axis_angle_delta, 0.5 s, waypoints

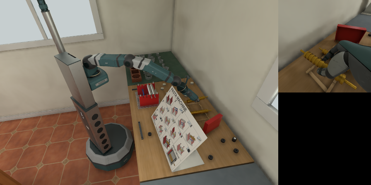R 478 -718 81, 61 -5 -79, -28 -95 -16, 12, tips 14 29 124, 15 66 125, 7 45 62. Base. Camera -401 -1064 865, 52 59 -62, 70 -71 -8

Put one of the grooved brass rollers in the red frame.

position: 0.0 0.1 5.4; gripper: 0.0; thumb: 0.4 1.9 -0.6; index: 0.3 -1.9 -0.6; middle: 0.0 0.0 0.0
base: 0.0 0.0 0.0
